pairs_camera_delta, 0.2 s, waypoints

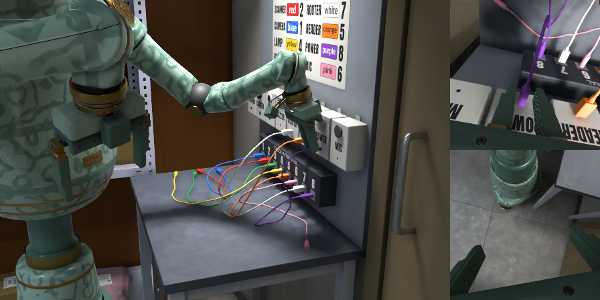R -172 34 668, -10 79 60, 71 -36 60, 110. L 216 -11 1169, 32 87 38, -29 -29 91, 23. Base. Camera 1394, -2 -95 -30

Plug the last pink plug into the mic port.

R: position x=+0 y=+0 z=+0 rotation rx=-0.1 ry=+0.1 rz=+0.0 | L: position x=-5 y=-4 z=-3 rotation rx=+0.1 ry=-0.1 rz=+0.0 | base forward=+0 left=+0 turn_left=+0.0
